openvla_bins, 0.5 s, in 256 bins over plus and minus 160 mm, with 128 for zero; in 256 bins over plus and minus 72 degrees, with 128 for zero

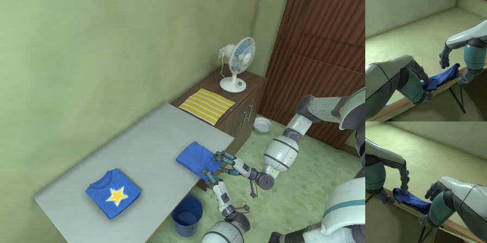R 191 230 1172, -87 -1 50, -30 -79 -54, 60, tips 21 25 153, 30 104 154, 6 108 154. L 126 292 1109, -53 -30 79, 20 87 46, 40, tips 22 -30 154, 30 -75 155, 6 -106 155. Camera 970, 0 -73 -69

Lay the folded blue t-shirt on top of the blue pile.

126 123 125 128 128 128 124 128 129 128 128 128 128 128 128 128 127 123 125 128 128 128 57 128 123 128 128 136 128 128 128 128
